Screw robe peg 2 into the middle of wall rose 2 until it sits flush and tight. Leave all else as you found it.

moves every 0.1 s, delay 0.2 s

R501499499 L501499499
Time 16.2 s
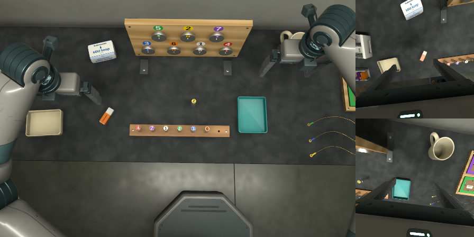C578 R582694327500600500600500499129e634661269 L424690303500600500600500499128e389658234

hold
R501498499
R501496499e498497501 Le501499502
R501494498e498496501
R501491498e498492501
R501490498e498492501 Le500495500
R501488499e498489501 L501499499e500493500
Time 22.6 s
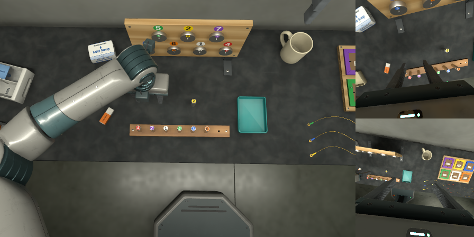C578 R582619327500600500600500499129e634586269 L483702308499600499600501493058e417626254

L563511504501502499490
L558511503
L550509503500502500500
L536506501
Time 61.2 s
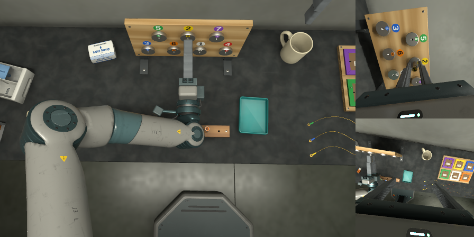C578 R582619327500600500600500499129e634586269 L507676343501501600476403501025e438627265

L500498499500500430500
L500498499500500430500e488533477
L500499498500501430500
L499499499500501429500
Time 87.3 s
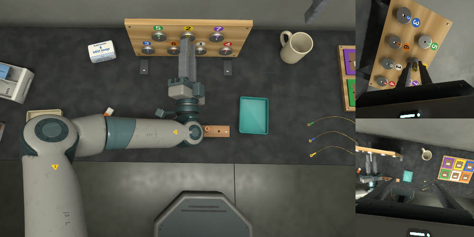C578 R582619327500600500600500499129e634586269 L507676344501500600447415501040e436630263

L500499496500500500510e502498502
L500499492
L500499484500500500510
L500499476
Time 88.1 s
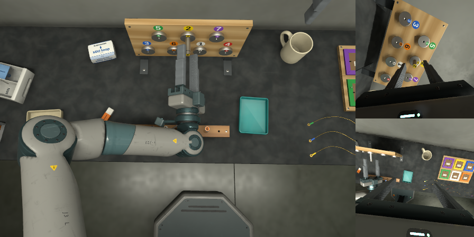C578 R582619327500600500600500499129e634586269 L507676334501501600447415501060e434631262

L500499475
L500499482
L500499489e502501500
hold
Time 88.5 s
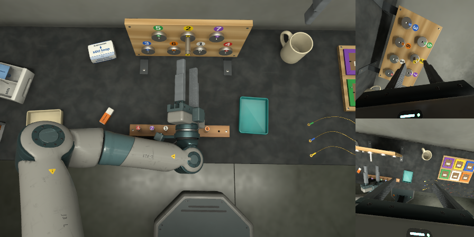C578 R582619327500600500600500499129e634586269 L507676325501500600447415501060e432634260

hold
hold
hold
hold
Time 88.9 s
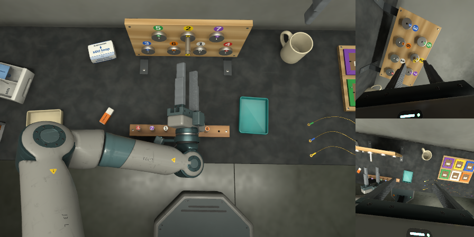C578 R582619327500600500600500499129e634586269 L507676324501500600447415501060e433633260

hold
hold
hold
hold
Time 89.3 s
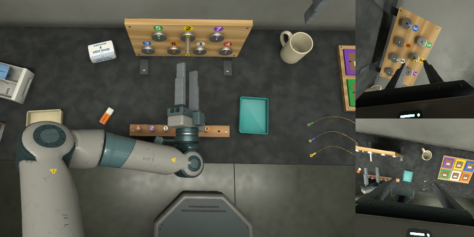C578 R582619327500600500600500499129e634586269 L507676324501500600447415501060e433633260

hold
hold
hold
hold
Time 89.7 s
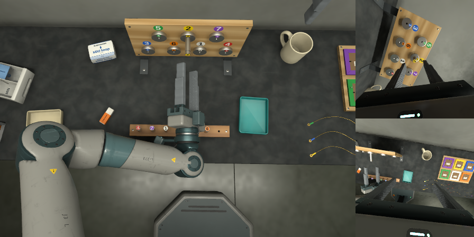C578 R582619327500600500600500499129e634586269 L507676324501500600447415501060e433633260

done
